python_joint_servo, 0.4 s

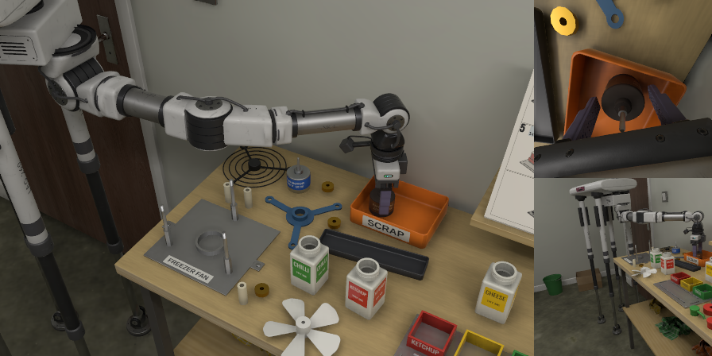R joints 27 91 -95 47 93 -87 13, 927 -46 41, 0 -2 -100, -12 99 -2, 72. Torso joints 648. Base. Camera 883 -1124 998, -15 75 -64, 99 16 -5
arm.servo_j([0.474, 1.586, -1.657, 0.827, 1.626, -1.522, 0.231])
arm.gripper.move(0.072)
torso.move(0.648)
base.move(0.000, 0.000, 0.000)

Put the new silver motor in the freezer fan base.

arm.servo_j([0.475, 1.672, -1.655, 0.825, 1.692, -1.577, 0.232])
torso.move(0.646)
